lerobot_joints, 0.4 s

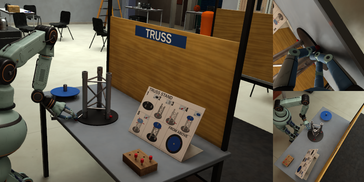R joints -25 58 132 -125 68 67, 390 7 734, 65 -50 -57, 20 84 -50, 10, tips 0 -17 145, -16 -10 134, 0 4 146. Torso joints 258. Base. Camera -548 -1309 1484, 70 63 -33, 68 -73 6
{"j1.pos": -24.6, "j2.pos": 58.2, "j3.pos": 131.7, "j4.pos": -125.0, "j5.pos": 67.7, "j6.pos": 67.2, "grip.pos": 7, "thumb_x.pos": 0.0, "thumb_y.pos": -17.0, "thumb_z.pos": 145.1, "index_x.pos": -16.2, "index_y.pos": -9.6, "index_z.pos": 133.9, "middle_x.pos": 0.5, "middle_y.pos": 3.6, "middle_z.pos": 145.7, "t1.pos": 257.7, "forward.pos": 0.0, "left.pos": 0.0, "turn_left.pos": 0.0}

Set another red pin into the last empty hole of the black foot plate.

{"j1.pos": -25.3, "j2.pos": 53.9, "j3.pos": 128.0, "j4.pos": -114.7, "j5.pos": 56.7, "j6.pos": 58.0, "grip.pos": 8, "thumb_x.pos": 0.0, "thumb_y.pos": -3.7, "thumb_z.pos": 138.7, "index_x.pos": -16.7, "index_y.pos": -9.6, "index_z.pos": 133.6, "middle_x.pos": 15.8, "middle_y.pos": -9.0, "middle_z.pos": 132.2, "t1.pos": 257.8, "forward.pos": 0.0, "left.pos": 0.1, "turn_left.pos": 0.0}
